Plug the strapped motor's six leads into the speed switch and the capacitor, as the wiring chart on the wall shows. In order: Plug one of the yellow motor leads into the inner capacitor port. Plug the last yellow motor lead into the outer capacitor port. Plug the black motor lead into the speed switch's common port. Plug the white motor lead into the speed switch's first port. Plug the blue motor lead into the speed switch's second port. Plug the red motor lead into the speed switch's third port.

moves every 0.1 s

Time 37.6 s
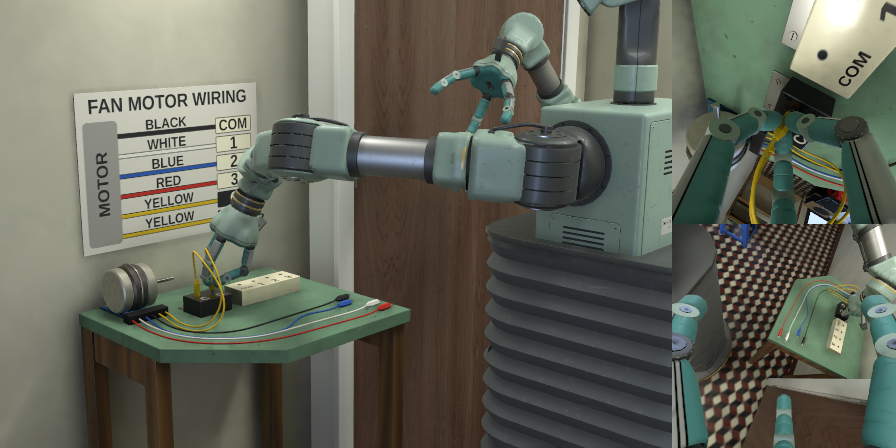C513 R564547683449563442427505569142t500418647i571541647m429541647e634564736 L443622666457590501590542508004t500510642i508494644m491494644e488551600

Lt500487493i467512473m531512475
L500513498t500483489i472518475m528517476
hold
hold
hold
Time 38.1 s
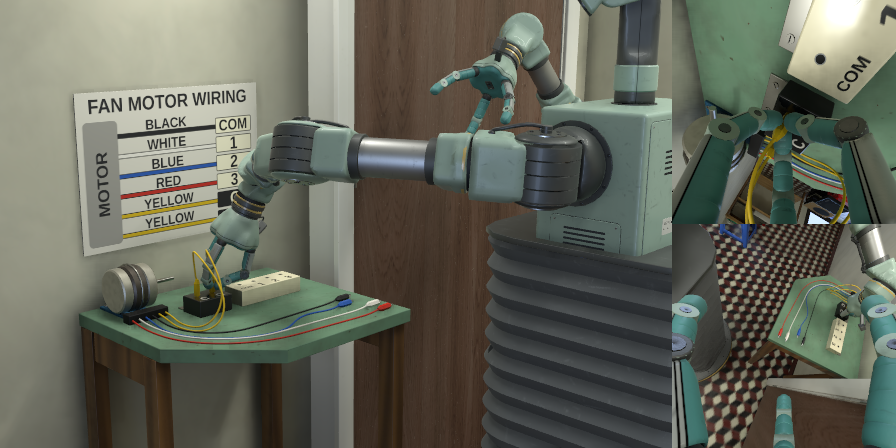C513 R564547683449563442427505569142t500418647i571541647m429541647e634564736 L443624666457590501590542508004t500509642i509495644m491494644e488552600

hold
hold
L500508497501500501500
L501507497502500503500
L501510497
L500512497
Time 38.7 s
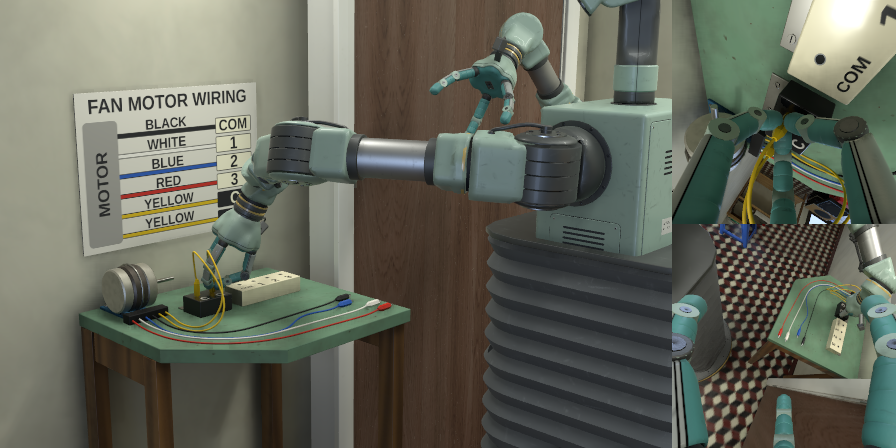C513 R564547683449563442427505569142t500418647i571541647m429541647e634564736 L443624666455589503589545509004t500509642i509495644m491494644e487552599

L500512498
L500512498
hold
hold
L500505498
L500500498
